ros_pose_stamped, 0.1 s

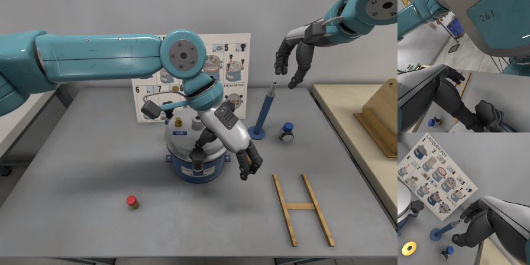R 559 -211 1033, 1 0 -100, 99 16 1, 42, tips 15 18 124, 21 75 125, 4 75 126. L 379 -53 945, 0 0 -100, 57 82 0, 96, tips 13 19 120, 21 -99 126, 4 -99 125. Base. Head 0 50. Camera 179 0 1279, 64 0 -77, 0 -100 0
right_pose: {position: {x: 0.5591, y: -0.2106, z: 1.0335}, orientation: {x: 0.649, y: 0.761, z: 0.002, w: 0.002}}
right_gripper: {position: 0.0422}
right_thumb: {thumb_x: 0.0148, thumb_y: 0.0181, thumb_z: 0.1242}
right_index: {index_x: 0.0207, index_y: 0.0754, index_z: 0.1253}
right_middle: {middle_x: 0.0039, middle_y: 0.0752, middle_z: 0.1257}
left_pose: {position: {x: 0.3793, y: -0.0529, z: 0.9452}, orientation: {x: 0.297, y: 0.955, z: 0.000, w: 0.001}}
left_gripper: {position: 0.0960}
left_thumb: {thumb_x: 0.0125, thumb_y: 0.0186, thumb_z: 0.1204}
left_index: {index_x: 0.0214, index_y: -0.0987, index_z: 0.1256}
left_middle: {middle_x: 0.0036, middle_y: -0.0990, middle_z: 0.1252}
base: {forward: 0.0000, left: 0.0000, turn_left: 0.000}
head: {pan: -0.002, tilt: 0.874}

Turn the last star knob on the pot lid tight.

right_pose: {position: {x: 0.5583, y: -0.2108, z: 1.0339}, orientation: {x: 0.649, y: 0.761, z: 0.003, w: 0.002}}
right_gripper: {position: 0.0424}
right_thumb: {thumb_x: 0.0150, thumb_y: 0.0182, thumb_z: 0.1242}
right_index: {index_x: 0.0208, index_y: 0.0752, index_z: 0.1253}
right_middle: {middle_x: 0.0039, middle_y: 0.0750, middle_z: 0.1256}
left_pose: {position: {x: 0.3553, y: -0.0569, z: 0.9452}, orientation: {x: 0.299, y: 0.954, z: 0.000, w: 0.001}}
left_gripper: {position: 0.0888}
left_thumb: {thumb_x: 0.0115, thumb_y: 0.0036, thumb_z: 0.1244}
left_index: {index_x: 0.0214, index_y: -0.0989, index_z: 0.1255}
left_middle: {middle_x: 0.0037, middle_y: -0.0992, middle_z: 0.1252}
base: {forward: -0.0001, left: -0.0001, turn_left: 0.000}
